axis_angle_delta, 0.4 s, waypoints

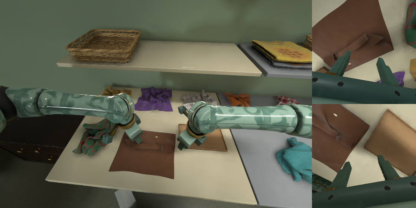R 392 -96 924, 13 6 -99, 72 -69 5, 63. L 401 130 930, 14 -6 -99, 70 71 6, 63. Base. Head 6 46. Camera 136 8 1406, 69 7 -72, 10 -100 0

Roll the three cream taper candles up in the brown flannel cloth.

right position: 0.7 -1.6 0.3; rotation: -0.13 0.13 0.98 17.5; gripper: 7.2
left position: 0.9 -1.1 0.2; rotation: 0.15 0.13 -0.98 17.7; gripper: 7.2
